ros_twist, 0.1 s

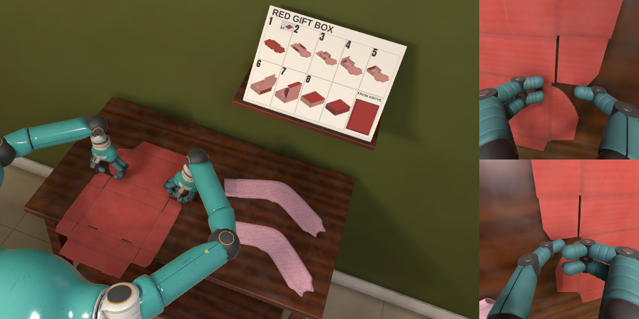R 621 -174 15, 0 21 -98, 2 98 21, 0, tips 0 0 145, 12 11 108, -12 12 108. L 626 93 4, 0 -16 -99, 0 99 -16, 40, tips 0 29 129, 12 -28 131, -12 -28 131. Base. Camera -387 -546 1455, 66 12 -74, 32 -94 13

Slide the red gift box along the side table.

right_twist: {linear: {x: -0.018, y: 0.000, z: 0.001}, angular: {x: 0.00, y: 0.00, z: 0.00}}
right_gripper: {position: 0.000}
right_thumb: {thumb_x: 0.000, thumb_y: 0.000, thumb_z: 0.000}
right_index: {index_x: 0.000, index_y: 0.000, index_z: 0.000}
right_middle: {middle_x: 0.000, middle_y: 0.000, middle_z: 0.000}
left_twist: {linear: {x: -0.027, y: -0.002, z: 0.000}, angular: {x: 0.00, y: 0.00, z: 0.00}}
left_gripper: {position: 0.041}
left_thumb: {thumb_x: 0.000, thumb_y: 0.000, thumb_z: 0.000}
left_index: {index_x: 0.000, index_y: 0.000, index_z: 0.000}
left_middle: {middle_x: 0.000, middle_y: 0.000, middle_z: 0.000}
cmd_vel: {linear: {x: 0.000, y: 0.000}, angular: {z: 0.00}}
